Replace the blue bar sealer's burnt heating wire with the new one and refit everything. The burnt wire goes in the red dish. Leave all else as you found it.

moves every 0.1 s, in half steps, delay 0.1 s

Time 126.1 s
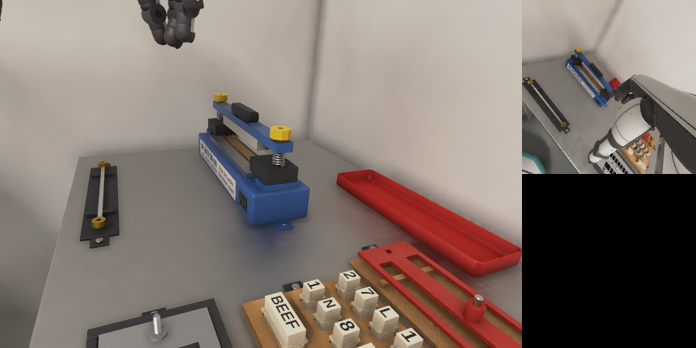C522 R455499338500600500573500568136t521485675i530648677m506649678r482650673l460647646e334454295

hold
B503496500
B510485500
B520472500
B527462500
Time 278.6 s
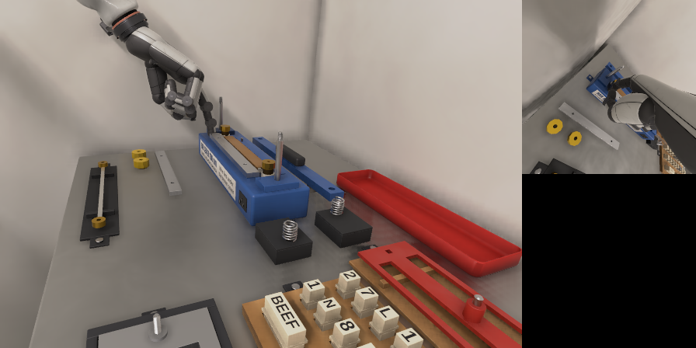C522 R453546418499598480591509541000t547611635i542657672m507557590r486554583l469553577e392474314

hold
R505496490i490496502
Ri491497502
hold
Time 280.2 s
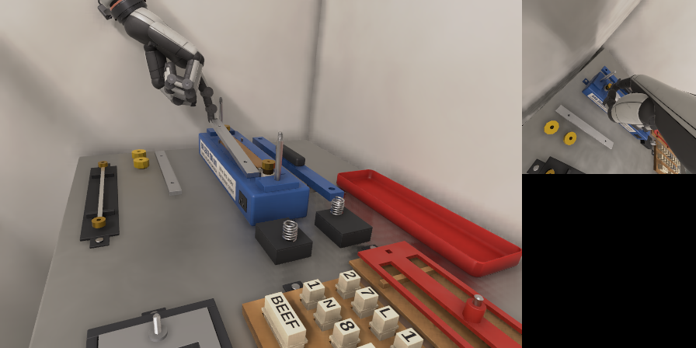C522 R454539418500598480591509541000t547611635i540656672m507557590r486554583l469553577e392474314

R517500496
R517500496
R517500494i493497501
R513502493
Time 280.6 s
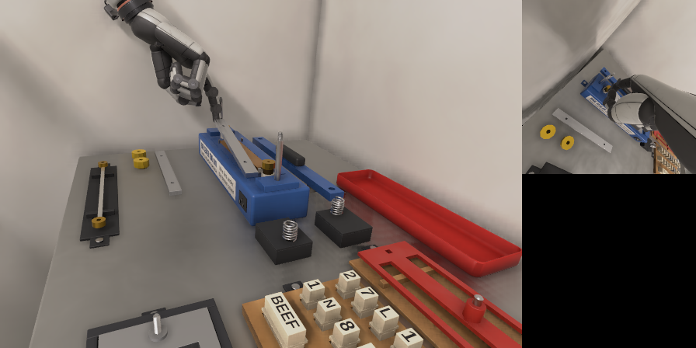C522 R456539419500598480591509541000t547611635i540656672m507557590r486554583l469553577e393474316

R507506493
R505508492i494498501
R503508492
hold
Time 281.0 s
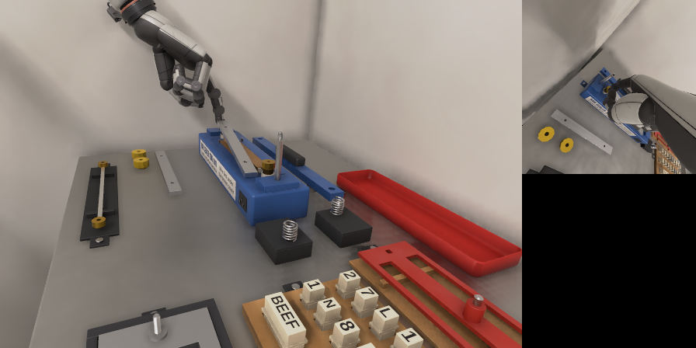C522 R457540419500598480591509541000t547611635i540657672m507557590r486554583l469553577e394474316

Ri494496502
Ri494495502
hold
Ri494495502
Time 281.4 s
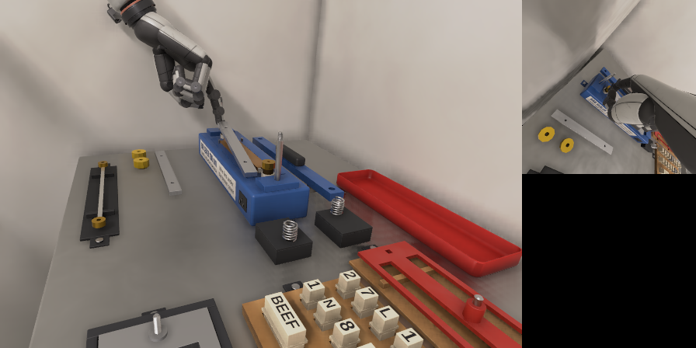C522 R457540419500598480591509540000t547611635i541657672m507557590r486554583l469553577e394474316

R502500496
R502500500i494495502
R500500504
R500500504i495497501
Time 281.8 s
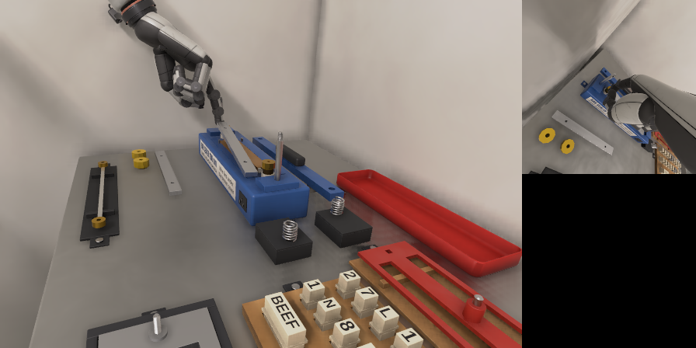C522 R457540420500598480591509540000t547611635i539655673m507557590r486554583l469553577e394475317

R500498504502506500500i497498500
R500498504504504502500
R500498504506502503500i499501499
R500498504508502503500i500502499
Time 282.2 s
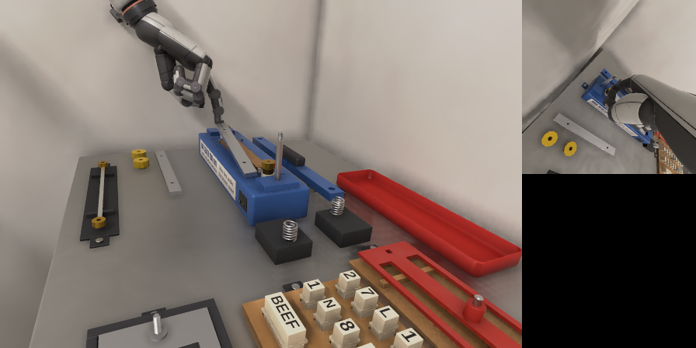C522 R457540422498598482592509538000t547611635i536652673m507557590r486554583l469553577e394475319

R498492498510502505500i504503499
R497486494512502505500i505502499
R499484492512500503500
R499486494512500503500i502501500
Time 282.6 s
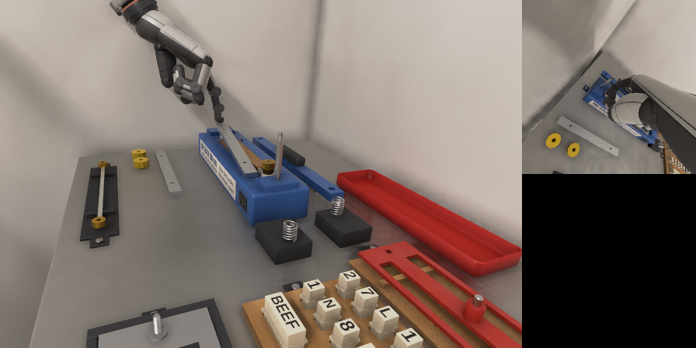C522 R456539422495599489592509538000t547611635i540655672m507557590r486554583l469553577e394474316

R499486494512500505500
R499484492512500505500
hold
hold
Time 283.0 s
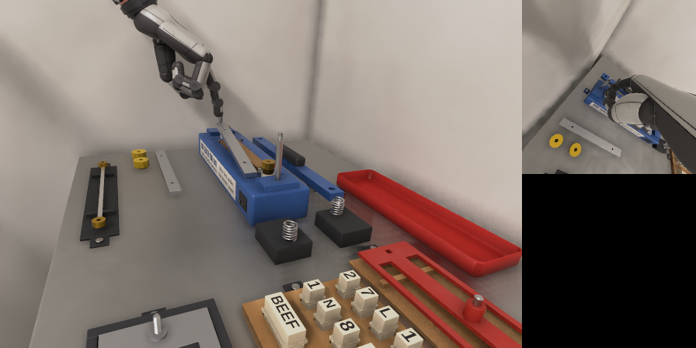C522 R456536422492600497592509539000t547611635i541656672m507557590r486554583l469553577e393473311

hold
hold
hold
Rt500491511i497499501m500500501
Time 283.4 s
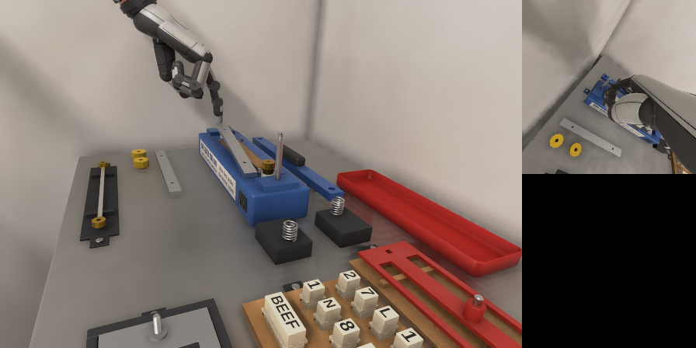C522 R456536422492600497592509539000t547611635i541656672m507557590r486554583l469553577e393473311

Rt496462533i491497502m501501505r500500502l500500501
Rt488422544i489492504m501501508r500500503l501500502
Rt482397530i487492503m501503512r500502507l501500502
Rt481413509i490496502m501503510r500501506l501502505
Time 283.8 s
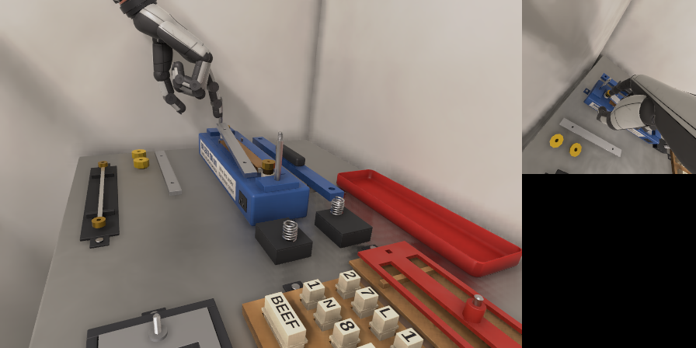C522 R456536422492600497592509539028t540555676i531651675m508558597r486554585l469553579e392473311

Rt486454497i493499500m500503507l501501504
Rt492479495r500501502
Rm500501501r500501502l500501502
hold
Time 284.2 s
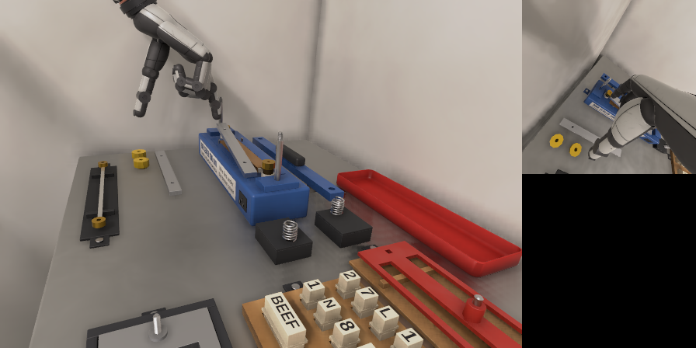C522 R456536422492600497592509539096t522488676i522648676m509561606r486555591l470554583e392473311

Rr500501502
Rt500502501i500497501r500501502
R502498496t500511501i500487502r500501501
R509500493502500500500t500516501i500481502
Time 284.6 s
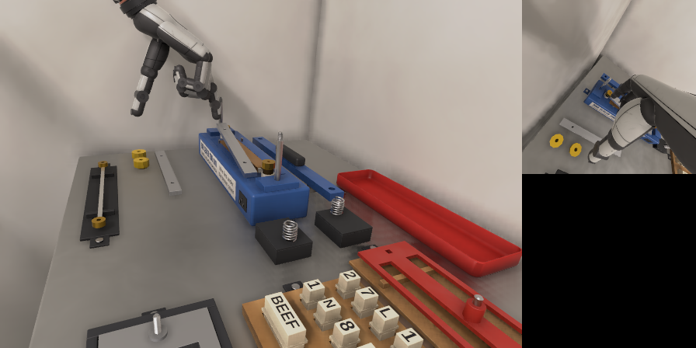C522 R456536422492600497592509539097t521485676i522647676m509562606r486556594l469555584e392473311

R513500489502502500500t500512501i500484501
R513500487502502500500t500507500i500488500
R513500489i500488500
R513500489502500498500t500501498i500488500
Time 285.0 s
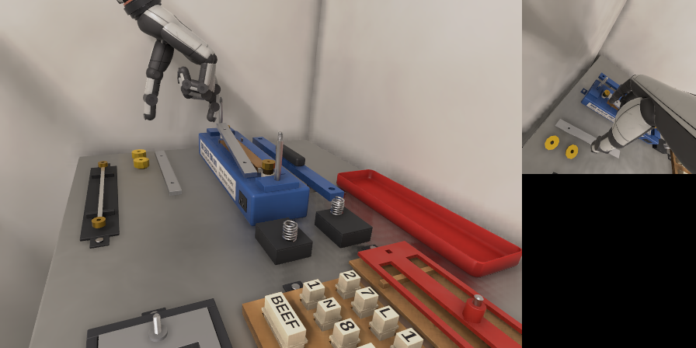C522 R458537420492600498592508538071t522501678i522625678m509562606r486557594l469555584e393473310

R513500489502502498500t500507499i500488496
R513500489t500513500i500488488
R513500489502502500500t500513500i501488481
R513500489t500512500i502489483
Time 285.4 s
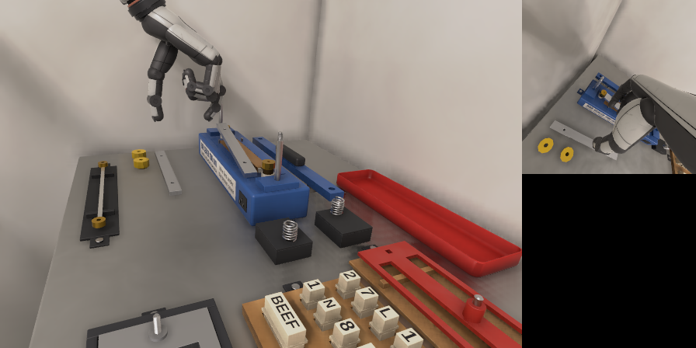C522 R461537418493600499592507537053t522510676i522607670m509562606r486557594l469555584e393472308

R513500489502500498500t500511496i502490491
R513502489502500498500t500511488i501497497
R513500489502502500500t501512480i500496500
R513498489502502500500t501510483i500497500
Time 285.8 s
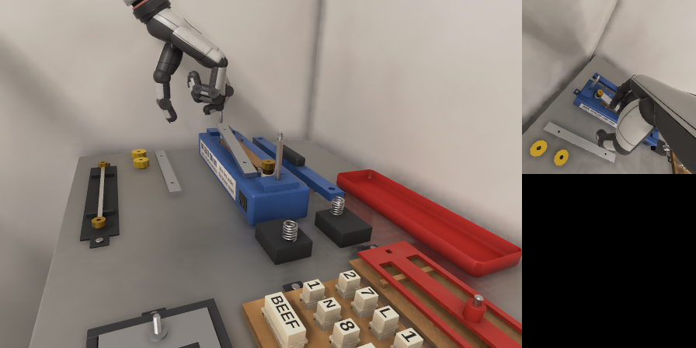C522 R464538417493600501593506537032t522526669i524597656m509562606r486557594l469555584e392472307

R513500489502502498500t501510490
R513500489t499499502i500498499
R515500491t500502502i501495498m500500497r500501498l501501498
R515500491502502500500t501500498i500499500m500501500r500501500l501500500
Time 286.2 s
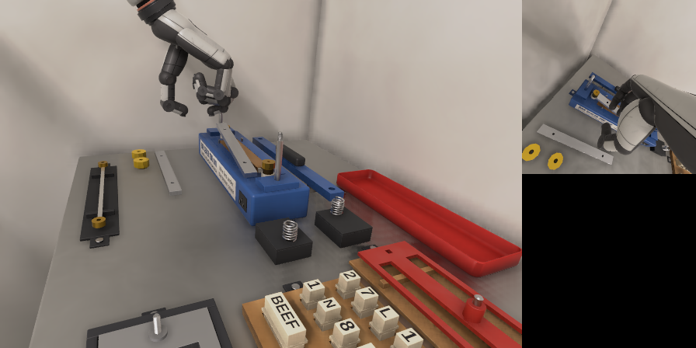C522 R467538415493600502593505536023t523533658i524594656m509562606r486557594l469555584e392472306

R513502489m500500501r500500501
R511500489502500498500
R513500489502500498500t500502499
R513500489502502498500t501506499i501495498m500500498r500500498l500500499
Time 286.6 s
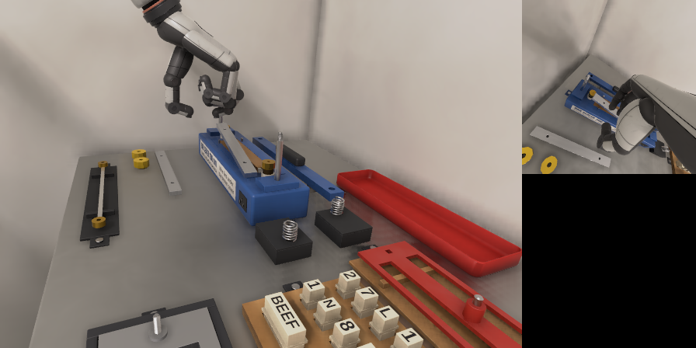C522 R470538413494600503593505536021t524535654i524593656m509562606r486557594l470555584e393472306

R513500489502502500500t500504500i500501500m500501500r499500500l500500501
R513500489502502500500t500504499i500497499m500500499r500500499l500500499
R513500489502502498500t500500501i500502501m500500501r500500501l500500501
R513502489i500501501
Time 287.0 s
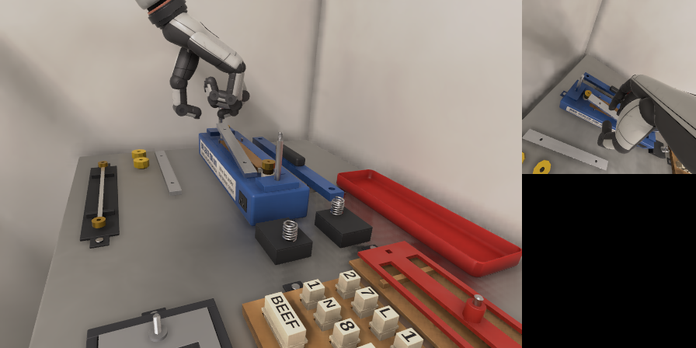C522 R473539412494600505594504534015t524540654i525592656m509562605r486557593l470555584e393472305

R513502489502500500500
R513500491502500500500
R513498491502502498500
R513500489502502498500
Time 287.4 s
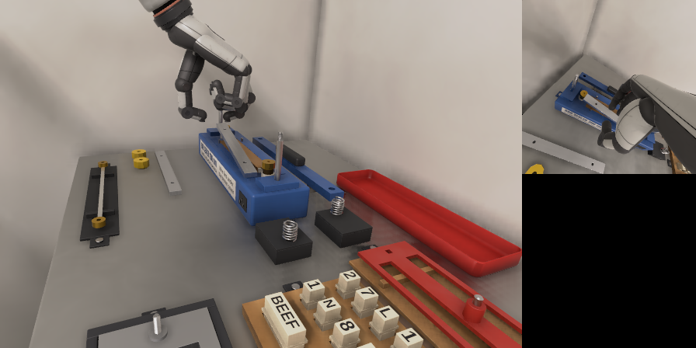C522 R476539410494600506594503534016t524540655i525593657m509562605r486557594l470555585e393472304

R513500489
R513500491502500500500
R513500491502502498500
R513502489502502498500
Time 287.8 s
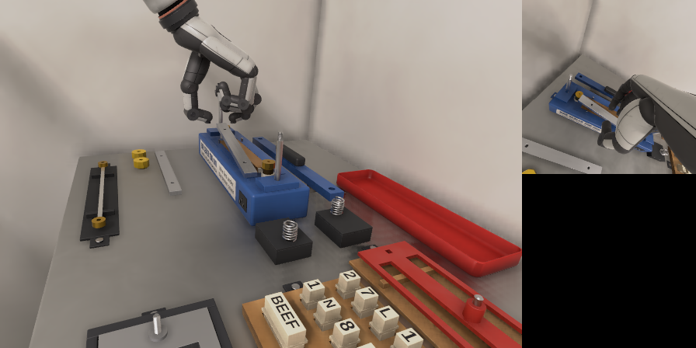C522 R479540408495600507594503533016t524540655i525593657m509562605r486557594l470555585e393472304

R513500489
R513500489502502500500
R513500489
R513500489502502498500
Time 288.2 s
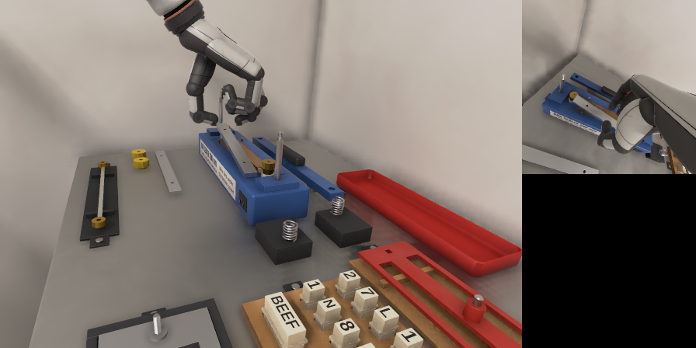C522 R482540407495600509595502532016t524540655i525593657m509562605r486557594l470555585e393472303

R513500489
R513500491502500498500
R513500491
R513500489502502500500
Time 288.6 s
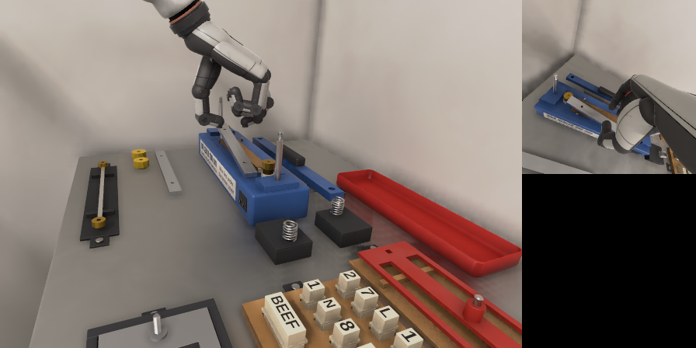C522 R485541405496599510595500532016t524540655i525593657m509562605r486557594l470555585e393472303

R509500491
hold
hold
hold
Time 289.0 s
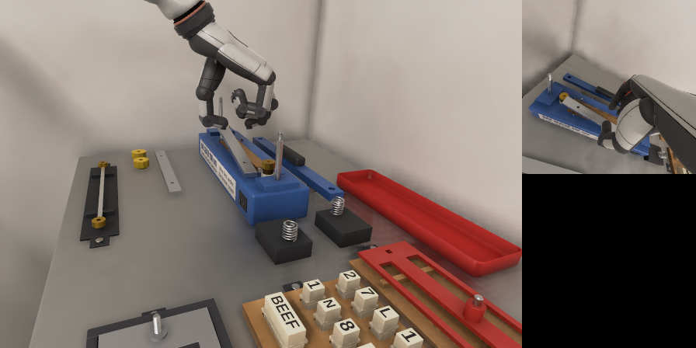C522 R487541404496599511595501531016t524540655i525593657m509562605r486557594l470555585e393472303

hold
R498522500
R496542500502498500500
R496546498
